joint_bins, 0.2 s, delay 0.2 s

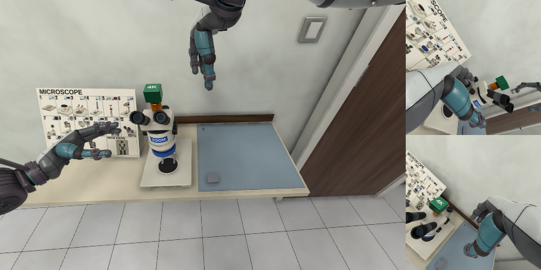R joints 152 40 -103 117 80 -70 70, 684 -31 1157, 0 0 -100, 98 20 0, 76, tips 21 10 153, 34 106 155, 9 106 155. L joints 45 86 -42 125 57 15 109, 611 250 997, 17 -99 0, -98 -17 13, 108, tips 21 6 153, 34 -122 155, 9 -122 154. Torso joints 397. Base. Head -3 43. Camera 232 -4 1353, 73 -4 -68, -5 -100 0

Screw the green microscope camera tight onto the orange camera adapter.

done
